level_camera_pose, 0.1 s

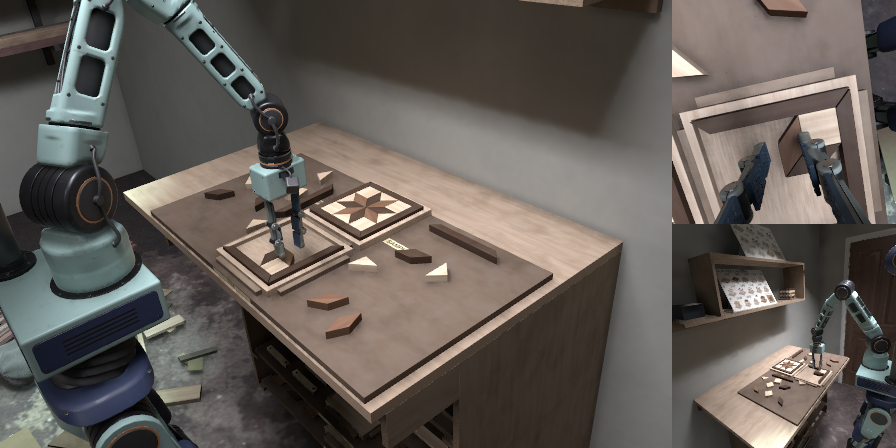R -162 660 1081, 0 100 0, -77 0 -64, 36. Base. Camera 736, -5 50 86, 100 10 0
R459665520500600500423500436036 B500500500

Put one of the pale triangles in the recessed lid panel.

R470664518500600499435499424040
